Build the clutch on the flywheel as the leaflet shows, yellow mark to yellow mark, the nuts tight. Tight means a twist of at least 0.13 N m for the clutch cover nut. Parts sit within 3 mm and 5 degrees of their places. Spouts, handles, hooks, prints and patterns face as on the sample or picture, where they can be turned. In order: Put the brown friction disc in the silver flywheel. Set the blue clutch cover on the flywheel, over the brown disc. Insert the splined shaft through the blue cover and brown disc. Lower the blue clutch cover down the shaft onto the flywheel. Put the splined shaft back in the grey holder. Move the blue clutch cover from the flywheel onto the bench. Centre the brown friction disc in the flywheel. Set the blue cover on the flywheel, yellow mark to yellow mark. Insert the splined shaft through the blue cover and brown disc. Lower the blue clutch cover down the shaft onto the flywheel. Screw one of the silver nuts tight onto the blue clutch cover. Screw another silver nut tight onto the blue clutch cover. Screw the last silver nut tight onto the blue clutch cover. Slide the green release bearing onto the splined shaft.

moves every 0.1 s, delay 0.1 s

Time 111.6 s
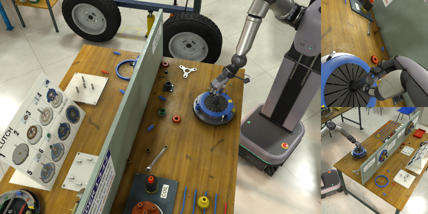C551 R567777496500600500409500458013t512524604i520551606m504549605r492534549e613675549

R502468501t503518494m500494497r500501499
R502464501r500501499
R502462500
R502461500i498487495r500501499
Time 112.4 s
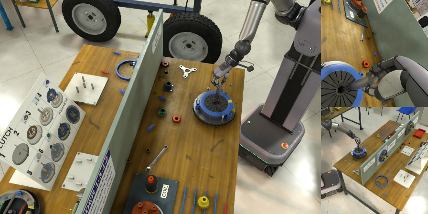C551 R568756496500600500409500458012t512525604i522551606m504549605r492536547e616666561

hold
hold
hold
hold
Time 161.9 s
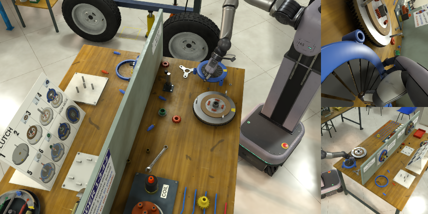C551 R563799549476595519453505412025t521518597i513573601m505537552r492537547e601712621

Re499488496
Re498488496
Re498489496
Re498489496
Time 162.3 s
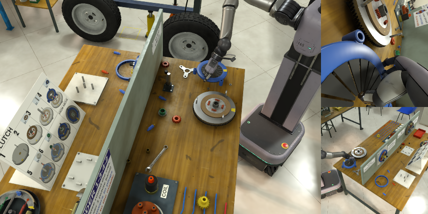C551 R563799549476595519453505412025t521518597i513573601m505537552r492537547e601712621

Re498489496
Re498488496
Re498488496
Re498488496
R503495500e498490496
R503500499e498498498
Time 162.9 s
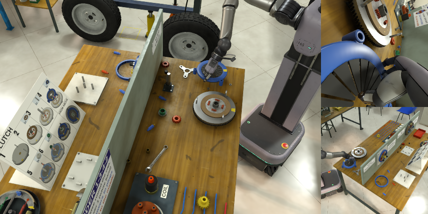C551 R563799549476595519453505412025t521518597i513573601m505537552r492537547e601712621

R503507499e498511499
R503512500e497511498
R503514500e493505490
R503510499e492497488
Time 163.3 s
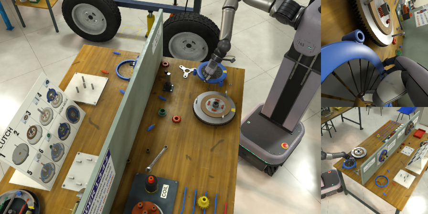C551 R563803550476595519453506412025t521518597i513573601m505537552r492537547e601717621

R503506497e491494486
R503503497e492493486
R503502497e493494489
Re496495494
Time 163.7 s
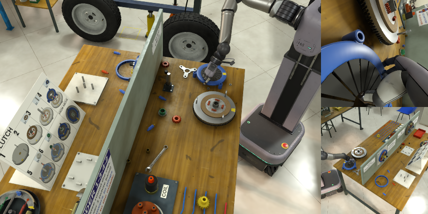C551 R563807550476595519453506412025t521518597i513573601m505537552r492537547e599716619

R503498498e497496495
Re498496497
R502498499e499497498
Re497496494
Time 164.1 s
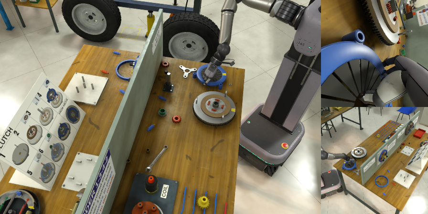C551 R563807549476595519453506412025t520518597i513573601m505537552r492537547e599716618

Re497497494
Re496494492
Re497496495
Re499495498
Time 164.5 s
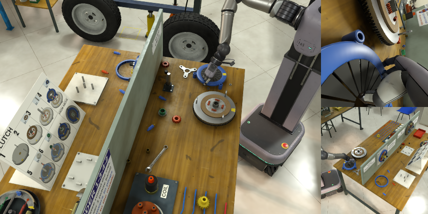C551 R563807549476595519453506412025t520518597i513573601m506537552r492537547e599716618

Re499497498
Re497496494
Re497496495
Re498495497
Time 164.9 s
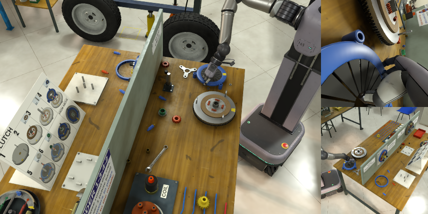C551 R563807550476595519453506412025t520518597i513573601m506537552r492537547e599716618

Re498496497
Re498496497
Re498495497
Re498495497
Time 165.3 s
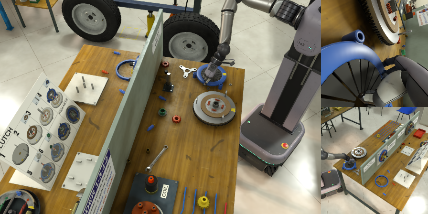C551 R563807550476595519453506412025t520518597i513573601m506537552r492537547e599716618

Re498495497
Re498495497
R501503499500500501500t499505499i501489500e496495493
Rt500501500i500500501
R501503499500500500500t500498499i500501502
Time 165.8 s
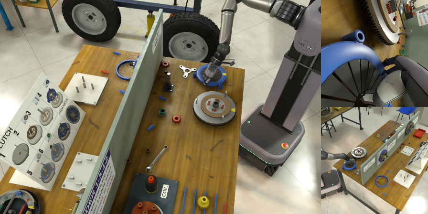C551 R563807549475595518453504412026t520518597i513575601m506538552r492537547e599716618

Rt500497499i500499504
Rt500496499i500501505
Rt498493497i500506503m500500502r500499502
Rt495483499i501508500m500499507r500499504
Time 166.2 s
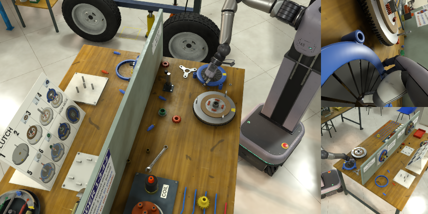C551 R563807549475595517453504412033t520514596i512581605m506537552r492537547e598715617

Rt494475505i502506498r500499504
Rt493474505i502505498m499500510r500499505
Rt497487505i501503499m499501509r500499504
R501501500t499498503i500500501m499502508r500499504
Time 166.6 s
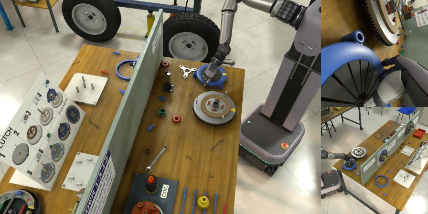C551 R563807549475595517453504412063t513487601i514589603m505535560r492535552e598715617

R502499500t500504502i499499501m500503506
R502498500m500503505
R502497500
R502495500
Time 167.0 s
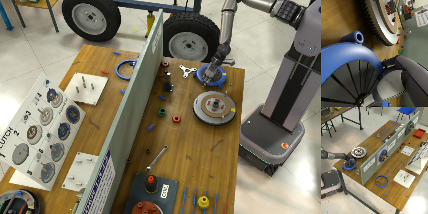C551 R563807549475595518453504412063t513489603i513590603m505538567r492534555e598715618

R502494500m500501501
R502490499m500499496
R503486498m500498495
R504480497
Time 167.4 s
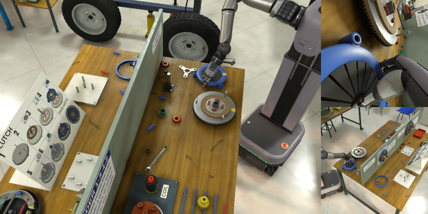C551 R564805549476595518453505412062t513489603i513589604m505538566r492534555e599715619

R506474496m500499498e505489505
R507467494e502468498
R507463495m500500499e500452488
R505471497e500458487
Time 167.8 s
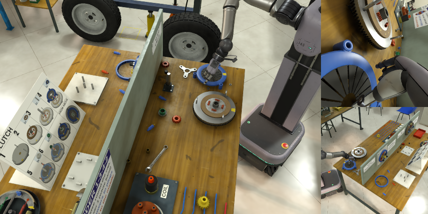C551 R565797548476595518453505412060t513490603i513589604m505537563r492534555e600708620

hold
hold
hold
hold
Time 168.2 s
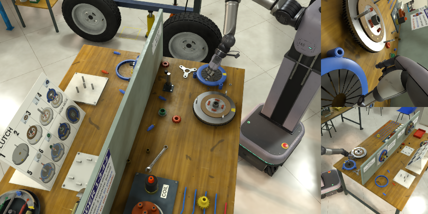C551 R566791547476595518453505412061t513490603i513589604m505537562r492534555e601702618

hold
Ri501501500m500500501
Ri502501500m500501511
Ri505501500m499513530
Ri506500500m499538539
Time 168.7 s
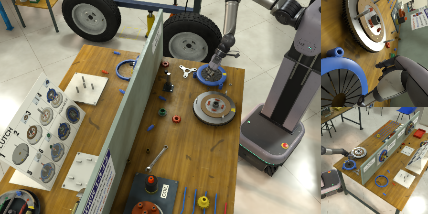C551 R566791547476595518453505412061t513490603i514589604m505537569r492534555e601702618

Rm500545530
Rm501537513
Rm501522502
Rm501511500
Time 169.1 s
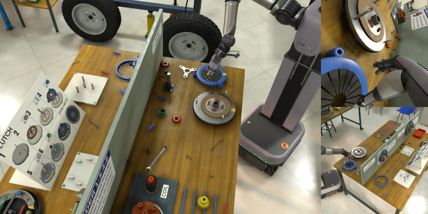C551 R566791547476595518453505412081t513490603i519586605m505582605r492534555e601702618

R501499499t500502501i501501500m501502500
R500489493498504500500t500510501i501493500m500488500e500488495
R498472484495509499500t500516501i500490500m500488500e500479488
R496460472492515498500i500490500m500488500
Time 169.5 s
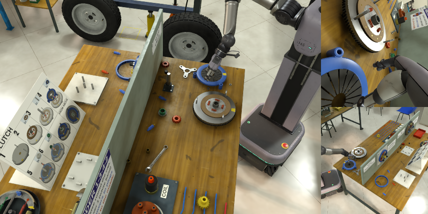C551 R566790547476595518451504413073t513495605i520581606m505581605r492534555e601699616

R495456461491517497500t500511500i500491499m500490500
R495461453490519497500i500497500m500495500
R496468447490519496500i500496500m500495500
R499477442490519496500t500504500i500499500m500499500
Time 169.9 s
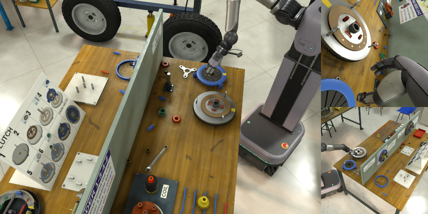C551 R564777535482598513436498423050t513509605i520572605m505571605r492534555e598693608

R502486438491519496500t500512499i500494500m500495499r500500499
R506496437491519495500t500503500i500499500m500498500r500500501
R509505437491519495500t500497500i500499500m500499500
R512515440491519495500m500501500
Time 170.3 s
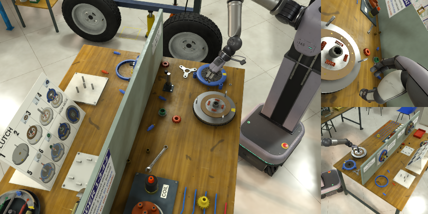C551 R565773513490599505419495442042t513514605i520569606m505567605r492534555e594690588

R513524443491520495500t500496500m500501500
R512524456493516495500
R509517473
hold
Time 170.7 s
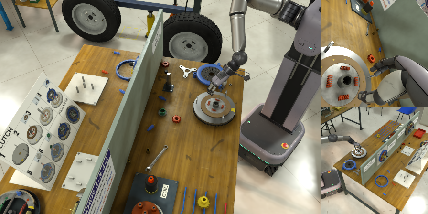C551 R568779498495600500410495457046t513510605i520569606m505568605r492534556e593693570

hold
R501499500
hold
R501501500
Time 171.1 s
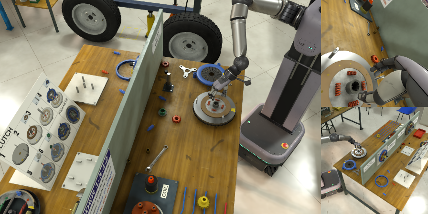C551 R569781497496600498409496459046t513510605i520569606m505568605r492534556e593694569

R501511500
R501522501499501501500
R500529501
R501530500
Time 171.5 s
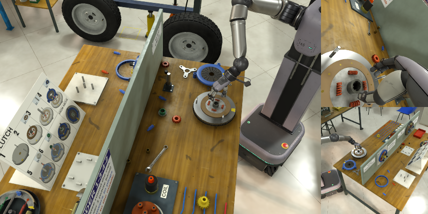C551 R569786497495600498409495459046t513510605i520569606m505568605r492534556e593697567

R501528500500500500500e496520493
R502524500e497518494
R501516500
R501508500
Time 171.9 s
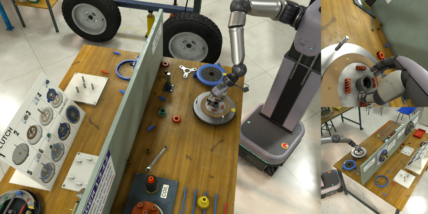C551 R569794497495600498409495459046t513510605i520569606m505568605r492534556e592702565

hold
hold
R501500500
Rm500501500
hold
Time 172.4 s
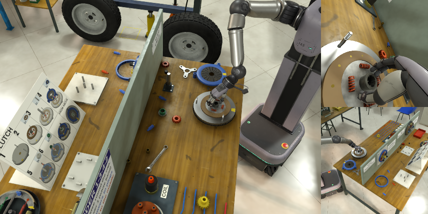C551 R569795497495600498409495459046t513510605i520569606m506569605r492534556e592703565

hold
R501500501
Rm500501501
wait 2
Rt500505500i500495500m500495500
hold
Rt500505500i500495500m500494500
Rt500504500i500494500m499494500
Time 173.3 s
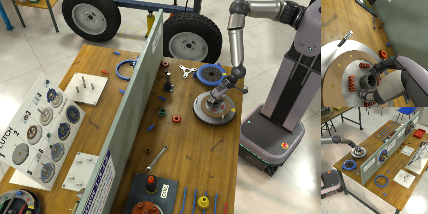C551 R569795497495600498409495459036t513515605i520564606m506564606r492534556e592703565

R501499500t500504500i500494500m499494500
Rt500504500i500494500m500494500
Rt500504500i500494500m500494500
Rt500499500i500499500m500494500
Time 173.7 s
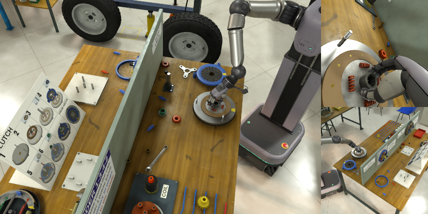C551 R568795497495600498409495459028t513517605i520559606m505558606r492534556e592703565

Rm500494500
Rt500507499i500495499m500497499r500500499
Rt501516497i499491498m500495497r500500497
Rt501515497i499492498
Rt501516496i499492498m500494497
Rt501516496i499491498m500493497r500500498
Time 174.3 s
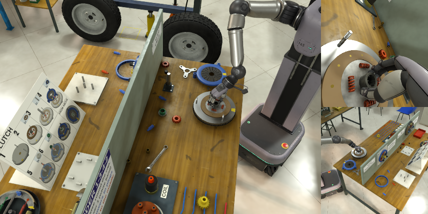C551 R568795497495600498409495459025t513519605i520557606m506556605r492534553e592703565

Rt501516496r500500498
Rt501517496i498491497r500500498
Ri498490497m499492497r500500498
R501497500r500500498
R501495500500498500500t502518495r500500498
R499494499500492500500r500500498
R497494498500486501500t502520494i499489497m500491496r500501498
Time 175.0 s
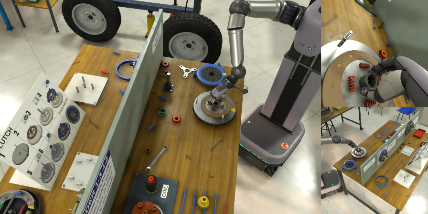C551 R569795497496600498409495459025t513519605i520557605m505556605r492534549e592703566

R497494498500487501500t502522494i498488497
hold
Rr500501499
R501495500
